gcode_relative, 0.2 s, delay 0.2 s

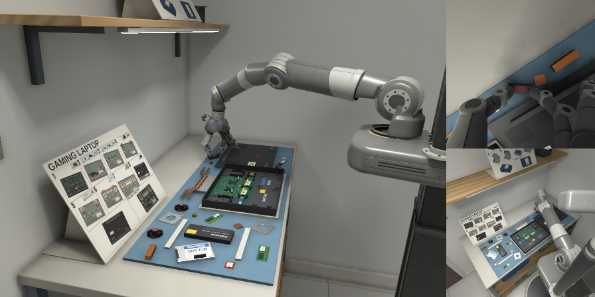R 802 -236 42, 11 -4 -99, -38 -92 0, 29, tips 0 -26 176, 30 117 163, 0 27 178, -30 117 164. Base. Camera 40 1160 593, 43 -84 -32, -89 -46 2

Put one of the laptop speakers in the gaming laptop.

G91 G1 X0.1 Y-0.1 Z6.5 A0.0 B0.0 C0.0 S14.5
M100 (index) 0.0 -4.4 2.2
M100 (ring) 0.0 -4.2 2.1
